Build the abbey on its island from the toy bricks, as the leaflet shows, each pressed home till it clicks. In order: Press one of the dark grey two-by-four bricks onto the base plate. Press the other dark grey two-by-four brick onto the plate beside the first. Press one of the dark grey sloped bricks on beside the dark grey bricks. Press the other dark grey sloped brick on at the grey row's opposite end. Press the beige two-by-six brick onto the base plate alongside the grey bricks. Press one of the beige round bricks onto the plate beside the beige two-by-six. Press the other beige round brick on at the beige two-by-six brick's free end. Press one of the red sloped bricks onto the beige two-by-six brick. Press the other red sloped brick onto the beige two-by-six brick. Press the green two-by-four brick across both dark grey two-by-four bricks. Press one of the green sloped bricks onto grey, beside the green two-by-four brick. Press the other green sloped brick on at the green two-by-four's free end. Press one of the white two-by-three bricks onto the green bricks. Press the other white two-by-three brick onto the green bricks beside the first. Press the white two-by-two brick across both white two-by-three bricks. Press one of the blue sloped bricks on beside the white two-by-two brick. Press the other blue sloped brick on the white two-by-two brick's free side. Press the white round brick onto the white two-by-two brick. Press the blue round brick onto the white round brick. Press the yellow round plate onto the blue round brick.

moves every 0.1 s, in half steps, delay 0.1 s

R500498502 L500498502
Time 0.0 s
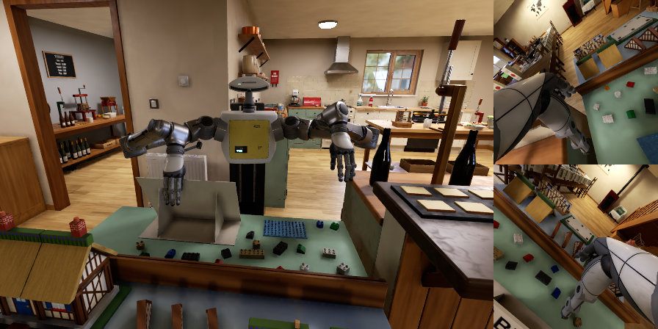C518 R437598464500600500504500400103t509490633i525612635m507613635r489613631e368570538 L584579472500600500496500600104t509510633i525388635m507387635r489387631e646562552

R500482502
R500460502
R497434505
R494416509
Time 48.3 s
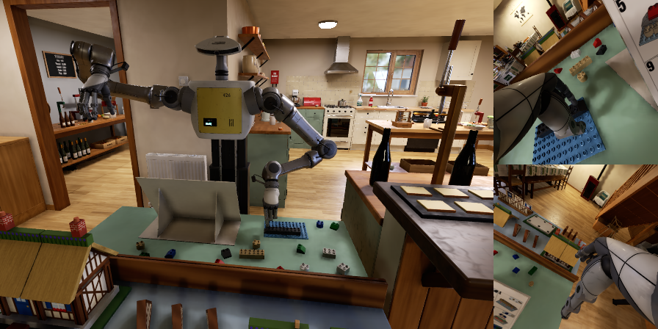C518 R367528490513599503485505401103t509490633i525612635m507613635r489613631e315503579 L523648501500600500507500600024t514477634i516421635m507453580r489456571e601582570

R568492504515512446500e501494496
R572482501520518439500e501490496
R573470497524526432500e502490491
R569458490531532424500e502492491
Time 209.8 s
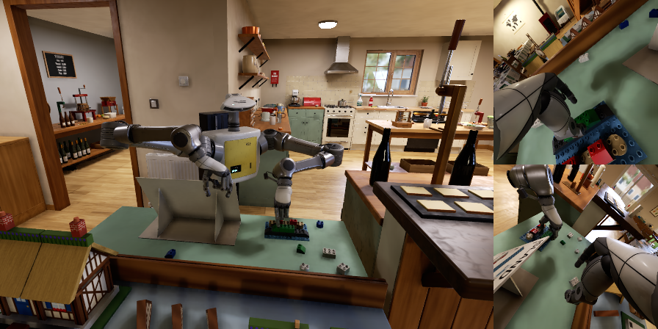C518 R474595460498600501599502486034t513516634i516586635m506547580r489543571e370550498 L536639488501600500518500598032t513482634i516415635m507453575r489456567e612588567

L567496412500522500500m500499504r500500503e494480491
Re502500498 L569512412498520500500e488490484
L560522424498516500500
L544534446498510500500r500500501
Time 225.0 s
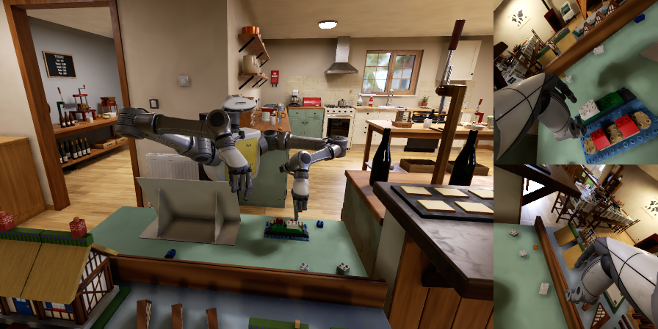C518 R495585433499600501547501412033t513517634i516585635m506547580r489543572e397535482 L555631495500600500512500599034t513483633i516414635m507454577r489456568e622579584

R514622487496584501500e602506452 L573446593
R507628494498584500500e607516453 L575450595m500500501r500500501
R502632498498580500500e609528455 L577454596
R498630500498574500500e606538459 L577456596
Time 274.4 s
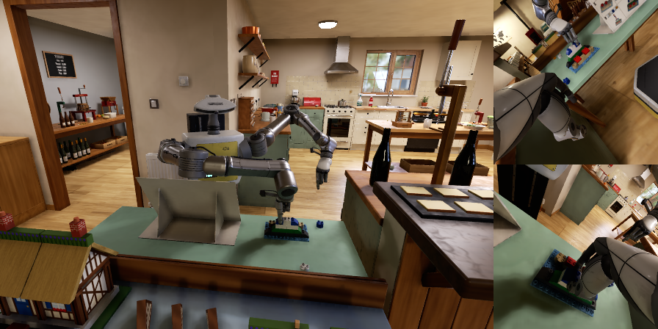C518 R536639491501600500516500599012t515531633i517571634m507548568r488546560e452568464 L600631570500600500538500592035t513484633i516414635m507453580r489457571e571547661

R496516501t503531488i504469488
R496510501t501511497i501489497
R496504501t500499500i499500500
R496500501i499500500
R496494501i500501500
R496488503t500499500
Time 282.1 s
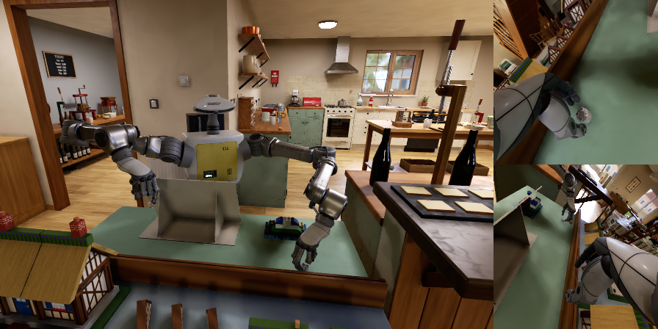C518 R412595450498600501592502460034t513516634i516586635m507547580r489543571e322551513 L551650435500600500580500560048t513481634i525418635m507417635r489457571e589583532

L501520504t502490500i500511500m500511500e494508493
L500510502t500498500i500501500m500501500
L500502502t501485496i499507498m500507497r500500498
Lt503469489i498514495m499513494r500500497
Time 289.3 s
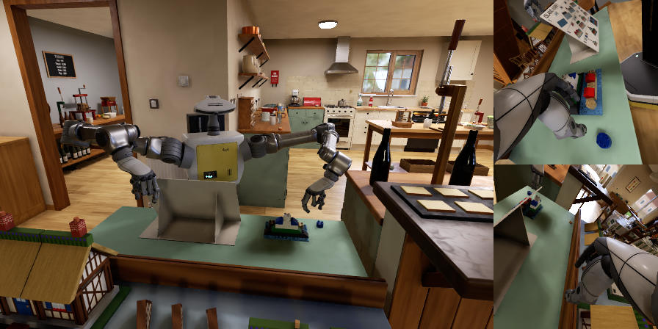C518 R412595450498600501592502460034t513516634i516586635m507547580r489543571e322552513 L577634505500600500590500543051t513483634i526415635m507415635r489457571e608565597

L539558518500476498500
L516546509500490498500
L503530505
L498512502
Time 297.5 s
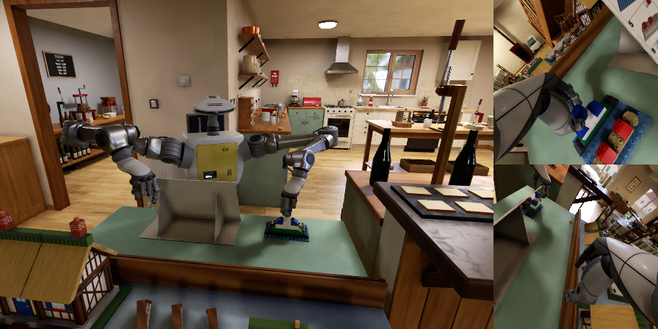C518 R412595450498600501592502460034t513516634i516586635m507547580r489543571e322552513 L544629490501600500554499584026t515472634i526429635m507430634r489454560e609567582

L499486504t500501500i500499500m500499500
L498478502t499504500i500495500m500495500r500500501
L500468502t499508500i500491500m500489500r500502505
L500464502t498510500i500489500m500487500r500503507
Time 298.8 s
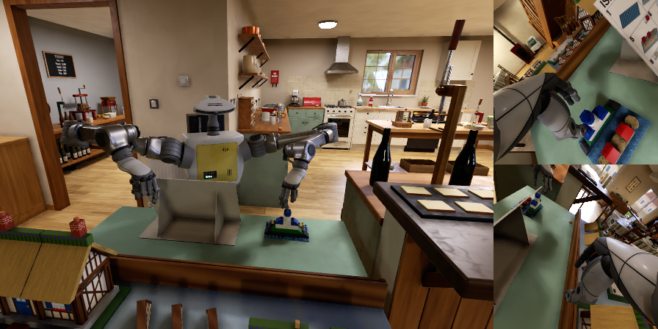C518 R412595450498600501592502460034t513516634i516586635m507547580r489543571e322552513 L544619490501600500554499584052t513483634i526415635m507415635r489457571e608562583

Lt496523500i492478499m499535457
Lt497520498i493482497m501522459
Lm501509473
Lm501501487
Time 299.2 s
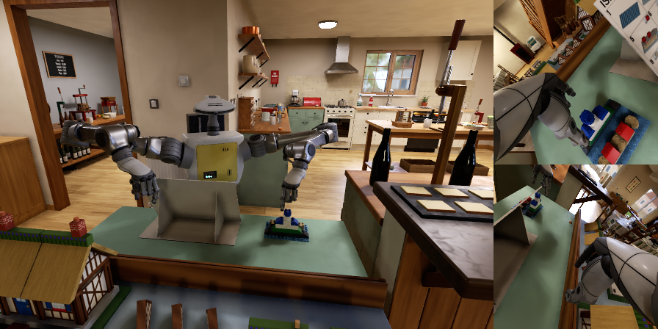C518 R412595450498600501592502460034t513516634i516586635m507547580r489543571e322552513 L544619490501600500554499584068t509506634i518391635m506452594r489457571e608562583

Lm500501493
Lm500500496
L500494498498496500500t501495500i500502500
L500486492498492502500t501492501i499506500
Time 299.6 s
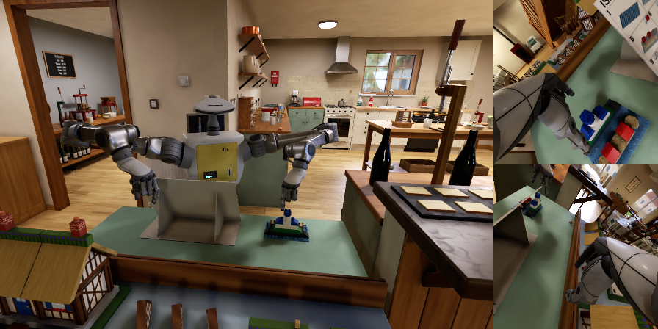C518 R412595450498600501592502460034t513516634i516586635m507547580r489543571e322552513 L544619490501600500554499584072t509510633i517391635m506453581r489457571e608562583

L504486473498482502500t502489501i500508500
L511494447500470500500t502490500i500505499
L519510423500452500500t502490499i500503498e493520430
L521522406500434500500t502490496i500504499e490530412
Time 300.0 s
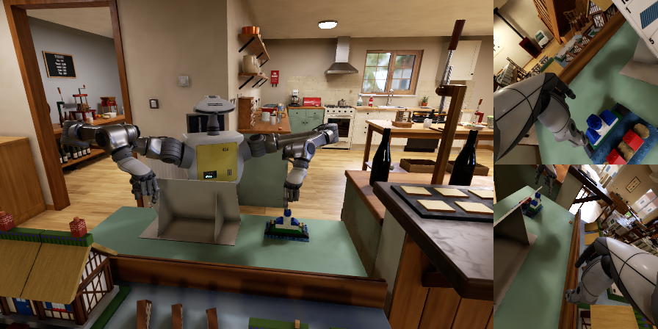C518 R412595450498600501592502460034t513516634i516586635m507547580r489543571e322552513 L545617484500600500542500591055t511498634i517401637m506453581r489457571e607563579

L522530399498422498500t502490492i499507496e483538399
L521532404498418498500t503490490i500510493
L518532408498416498500t501496495i500510490
L516532413498416498500t501497496i500504495
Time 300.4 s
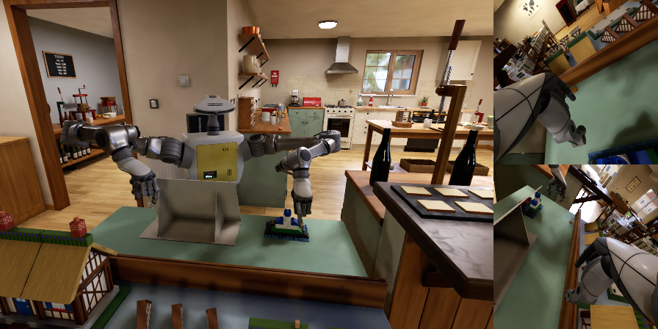C518 R412595450498600501592502460034t513516634i516586635m507547580r489543571e322552513 L549623463499600501491499600037t513485627i516410632m506453581r489457571e604570559

L519534414499418496500i500504495
L518536412499416496500i500503497
L518538408499416496500t500500501i500501500e419532384
L519544406497416496500t500495502i501506500m500500498r500500499e404530385
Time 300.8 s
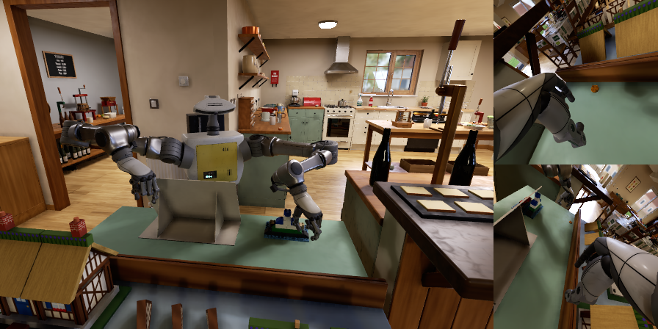C518 R412595450498600501592502460034t513516634i516586635m507547580r489543571e322552513 L553630444499600501436499576031t514482623i516417624m506453581r489457571e592578535

L522546408497422496500t500501501i500501499m500499500r500500501
L520550412499434496500t500500501i500500499r500500501
L516550429500450498500t500501498i499497499m500500501
L512548450498468498500i500499500
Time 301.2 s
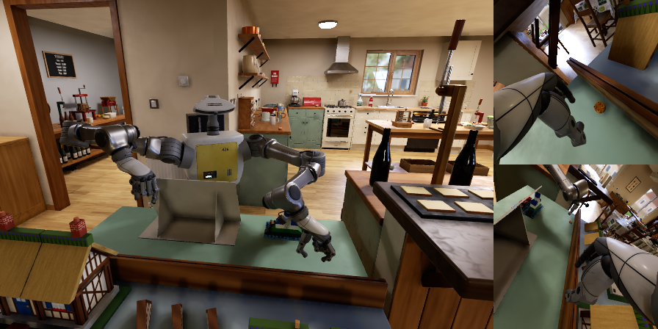C518 R412595450498600501592502460034t513516634i516586635m507547580r489543571e322552513 L557640424500600501405499531029t514481624i517419624m506453580r489457572e570585514

L509542474497484496500r500500499
L506532491
L502518500
L500506502498500500500
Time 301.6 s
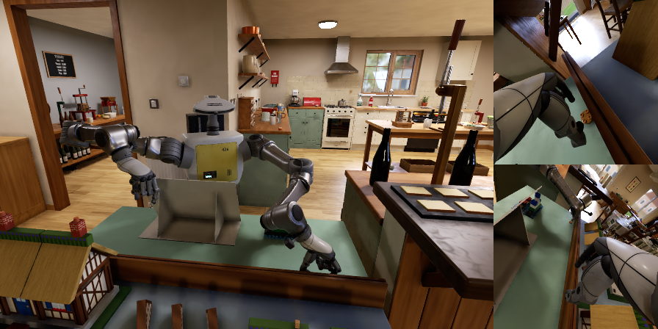C518 R412595450498600501592502460034t513516634i516586635m507547580r489543571e322552513 L558649416501600501401500516029t515481622i517418624m506453580r489457571e558591507

hold
hold
L496510501498498500500
L494520499498496500500
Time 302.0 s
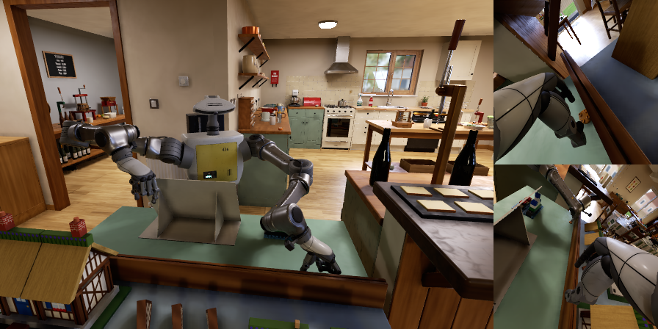C518 R412595450498600501592502460034t513516634i516586635m507547580r489543571e322552513 L558650416500600500401500516029t515481622i517418624m506453580r489457571e558592507

L494530501
L498532502500498500500e485514495
L500526502
L500512502
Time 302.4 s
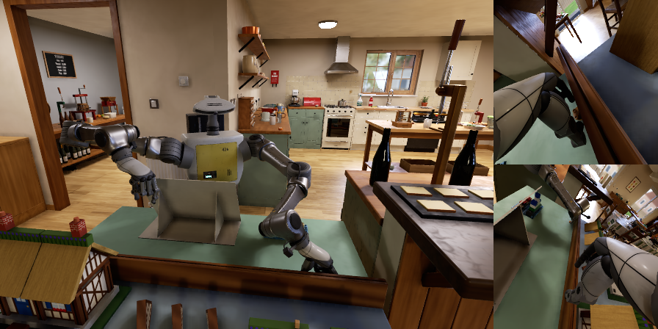C518 R412595450498600501592502460034t513516634i516586635m507547580r489543571e322551513 L557656416500600500401500514029t515481622i517418624m506453580r489457571e556595506

hold
hold
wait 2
Lt500499500i500502500
Lt501496500i501505500
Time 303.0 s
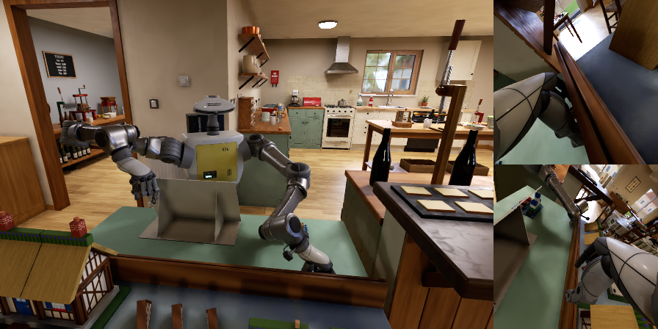C518 R412595450498600501592502460034t513516634i516586635m507547580r489543571e322551513 L557658416500600500401500514029t515481622i517418624m506453580r489457571e556595506

hold
Li500505500
Lt500498500i500505500
Lt500496500i500505500
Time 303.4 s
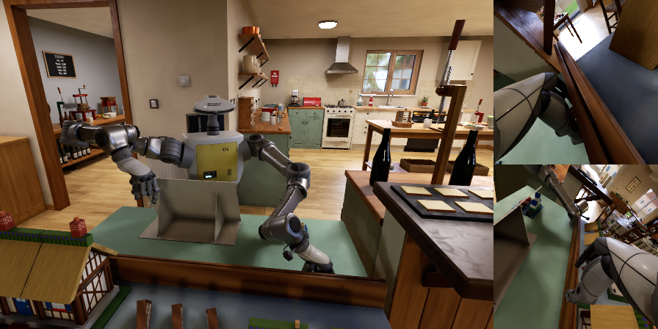C518 R412595450498600501592502460034t513516634i516586635m507547580r489543571e322551513 L557658416500600500401500514022t515477622i517424624m506453580r489457571e556595506

Lt501496500i501505500
Lt501495500i501505500
Lt501495500i501505500
Lt500498500i500502500
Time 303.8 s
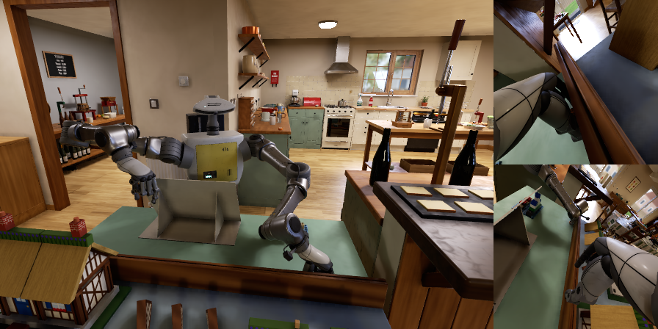C518 R412595450498600501592502460034t513516634i516586635m507547580r489543571e322551513 L557658416500600500401500514015t516472622i518430624m506453580r489457571e556595506

Lt500497499i500503498m500500499
Lt500496499i500505498m500500497r500499498
Lt501494499i501506498m500500496r500500497
Lt500494499r500500497
Lt500495499m500500497r500500497
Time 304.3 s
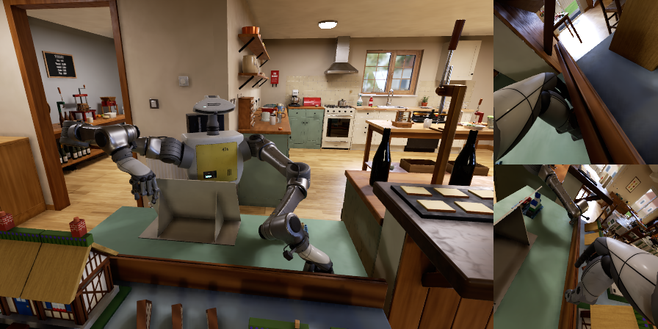C518 R412595450498600501592502460034t513516634i516586635m507547580r489543571e322551513 L557658416500600500401500514013t516471622i518431623m507453577r489456569e556595506

L500502502t500495499
Lt500495499m500500498r500499498
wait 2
L500490502
L501474504500504500500
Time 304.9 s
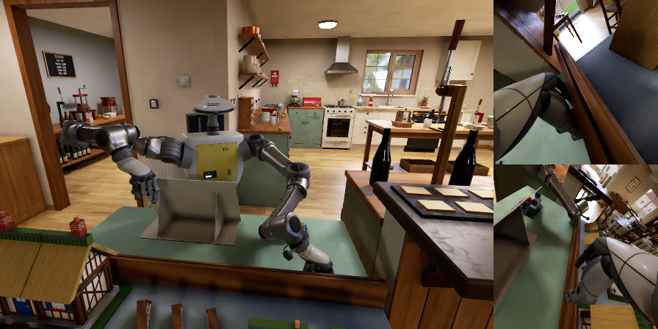C518 R412595450498600501592502460034t513516634i516586635m507547580r489543571e322551513 L557658416500600500401500514013t516471622i518431623m507453574r489455566e555595506

L499450516500518500500
L495434534500538500500t500494498i500506498m500499499r500500499
L493434553500560500500t501493498i501507498m500499498e601454565
L489442566500576502500t500492498m500499498r500499498e608454577
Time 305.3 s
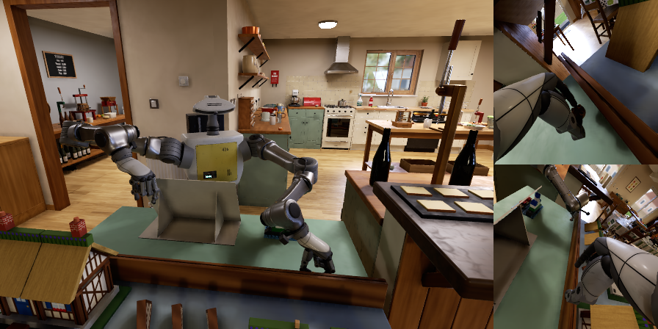C518 R412595450498600501592502460034t513516634i516586635m507547580r489543571e322551513 L556647420501600499406501533013t516471622i518431624m507453573r489455565e564590510

L490452570500584502500t500491498i501508497m500500498r500499498e604464587
L489458566500586502500t501490497i502510496m500500498r500499498e590472589
L489466564502586502500t501489497i502511495m500500497r500499498e576474588
L488468562502586502500t501489497r500499498e565474586
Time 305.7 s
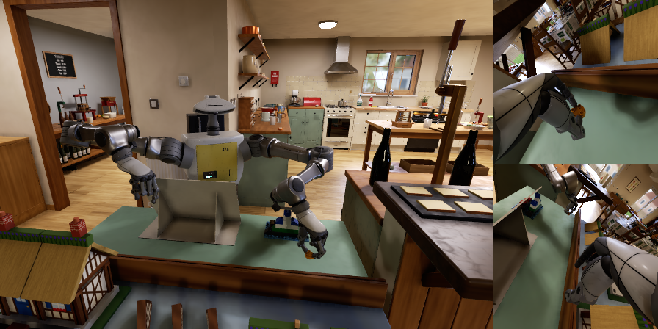C518 R412595450498600501592502460034t513516634i516586635m507547580r489543571e322552513 L554638433501600499441501581013t516471622i518431624m507452571r489454563e586582528

L490470559500586502500t501489497m500499498e554474583
L491470557501586504500t501489497r500500499e545470578
L491472557501586504500t501489497e535466570
L490472557500586502500t501489497r500500499
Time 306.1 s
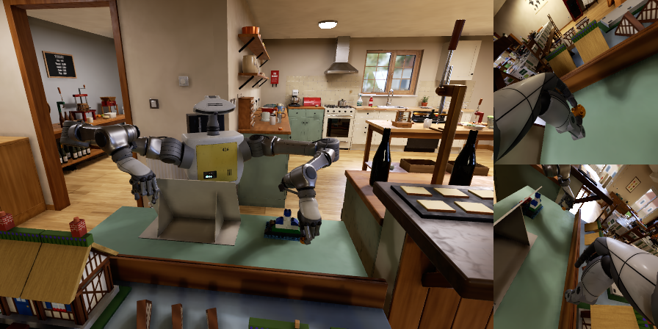C518 R412595450498600501592502460034t513516634i516586635m507547580r489543571e322552513 L552632445500600500499500600013t516470622i518431624m507451568r489454561e598576545

L491472557500586502500t501489497
L491472557500586502500t501489497
L491472557500584502500t501489497
L488472558502584502500t501489497
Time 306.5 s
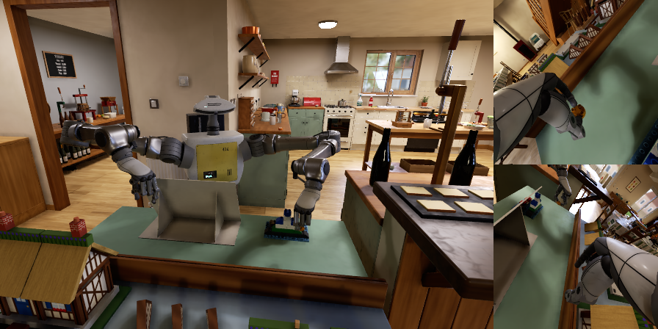C518 R412595450498600501592502460034t513516634i516586635m507547580r489543571e322551513 L550627457501600500557500582013t516471622i518431624m507451568r489453560e602568556

L486472560502586502500t501489497
L486472562502588502500t501489497
L486472568502586502500t501489497
L485474575502586502500t501489497
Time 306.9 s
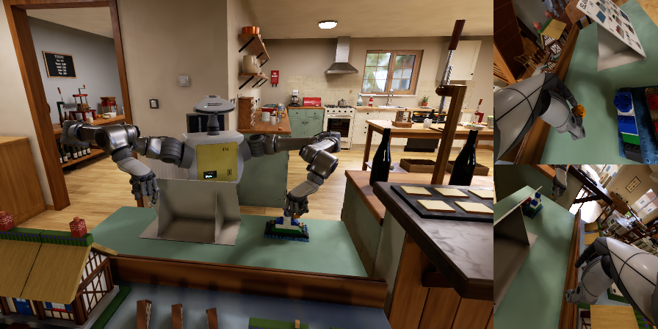C518 R412595450498600501592502460034t513516634i516586635m507547580r489543571e322551513 L548621470501600499594500533013t516471622i518431624m507451568r489453560e603569557

L485480583502582502500t501489497e495502487
L485488585504574501500t501489497e496498493
L487510566504550501500t501489497
L492532540502526502500t501489497
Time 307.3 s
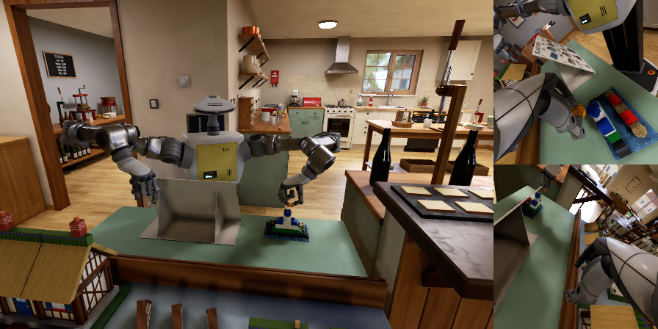C518 R412595450498600501592502460034t513516634i516586635m507547580r489543571e322552513 L544618486500600499598500479013t516470622i518431624m507451568r489453560e603569556

L498536519502510500500t501489497
L500526508t501489497
L498514502t501489497
Lt501489497
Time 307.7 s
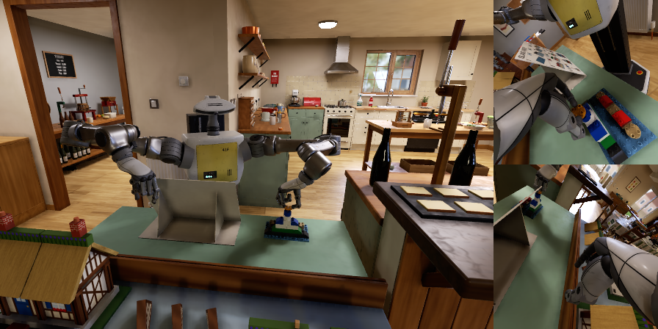C518 R412595450498600501592502460034t513516634i516586635m507547580r489543571e322552513 L544625490500600500596500472013t516471622i518431624m507451568r489453560e603573557

L500498502t501489497
Lt501489497
L500498502502498500500t501489497
L498498498514484499500t501489497
L495500497526470497500t501489497
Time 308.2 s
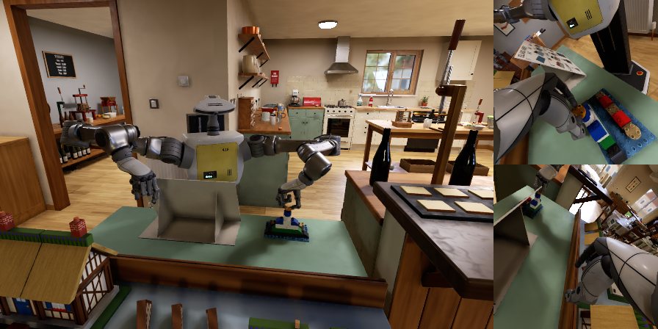C518 R412595450498600501592502460034t513516634i516586635m507547580r489543571e322552513 L544625490501600502596500474013t516470622i518431624m507451568r489453560e603573557

L496502499520476496500t501489497
L500504502t501489497
L501504504t501489497
L500504502t501489497
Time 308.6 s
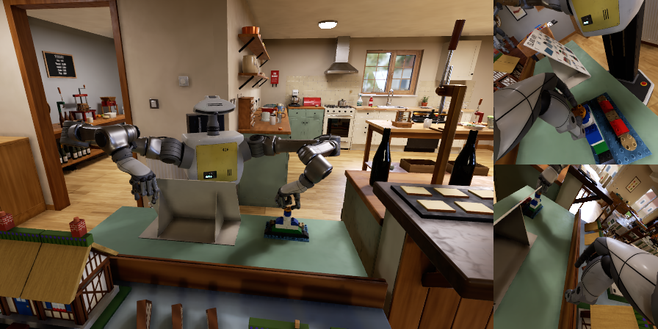C518 R412595450498600501592502460034t513516634i516586635m507547580r489543571e322552513 L543626489502599514599500487013t516470622i518431624m507451568r489453560e602573554

L498504500t501489497
L496502501t501489497
L499500504t501489497
L502500508t501489497
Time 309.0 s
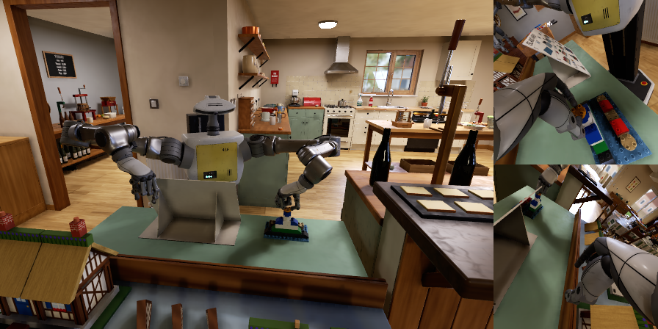C518 R412595450498600501592502460034t513516634i516586635m507547580r489543571e322552513 L543626489502599513599500487013t516471623i518432624m507451568r489453560e602573554

L505500505t501489497
L507500503t501489497
L504500497t501489497
L499500496t501489497
